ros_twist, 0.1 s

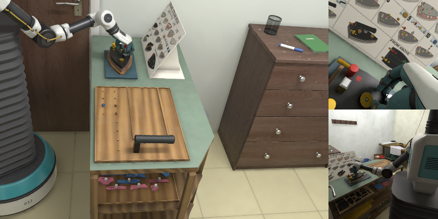R 620 -264 70, 0 0 -100, 82 -57 0, 20, tips 23 32 123, 24 66 125, 6 68 126, -10 40 66, -22 39 59. Base. Camera -381 -1542 979, 58 54 -61, 74 -66 13

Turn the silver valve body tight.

twist: {linear: {x: -0.062, y: -0.077, z: 0.001}, angular: {x: 0.00, y: 0.00, z: 0.00}}
gripper: {position: 0.022}
thumb: {thumb_x: -0.018, thumb_y: -0.005, thumb_z: 0.002}
index: {index_x: 0.000, index_y: 0.000, index_z: 0.000}
middle: {middle_x: 0.000, middle_y: 0.000, middle_z: 0.000}
ring: {ring_x: 0.000, ring_y: 0.000, ring_z: 0.000}
little: {little_x: 0.000, little_y: 0.000, little_z: 0.000}
cmd_vel: {linear: {x: 0.000, y: 0.000}, angular: {z: 0.00}}
